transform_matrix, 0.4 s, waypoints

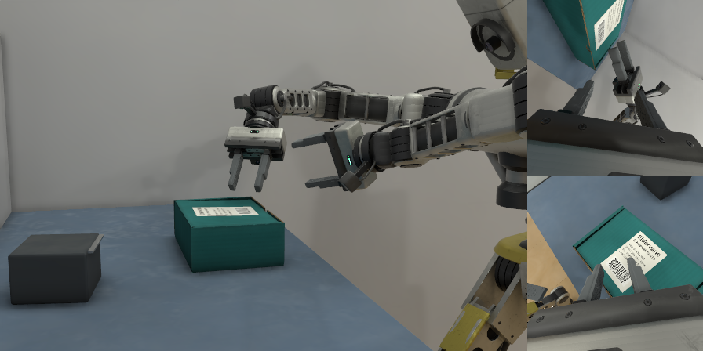R 518 -200 126, 44 55 -71, 78 -62 0, 40. L 425 -132 168, 46 -86 -22, 34 -6 94, 68. Base. Camera 945 898 329, -38 -91 -16, -92 39 0
right matrix: 0.441 0.781 0.443 0.518 0.556 -0.624 0.548 -0.200 0.705 0.004 -0.709 0.126; gripper: 0.040
left matrix: 0.819 0.339 0.463 0.425 0.509 -0.060 -0.858 -0.132 -0.264 0.939 -0.222 0.168; gripper: 0.068
base: 0.000 0.000 0.000

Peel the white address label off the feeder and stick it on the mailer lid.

right matrix: 0.440 0.782 0.442 0.496 0.556 -0.623 0.550 -0.227 0.705 0.004 -0.709 0.173; gripper: 0.082
left matrix: 0.820 0.338 0.463 0.414 0.509 -0.059 -0.859 -0.111 -0.263 0.939 -0.220 0.197; gripper: 0.080
